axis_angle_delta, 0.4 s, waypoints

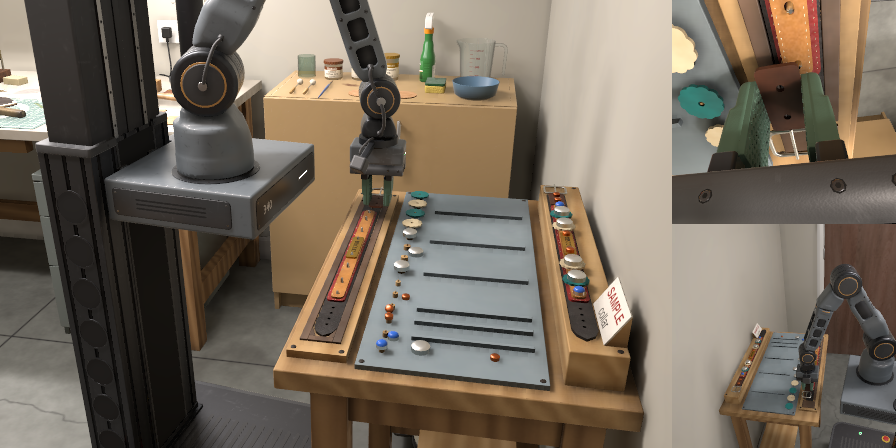R 339 94 41, 0 0 -100, -99 -13 0, 26. Base. Camera 654 -1089 528, -29 87 -41, 95 32 -1

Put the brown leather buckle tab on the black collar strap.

position: -1.7 2.8 -1.0; rotation: 0.54 0.74 -0.41 0.6; gripper: 1.5
base: 0.0 0.0 0.0
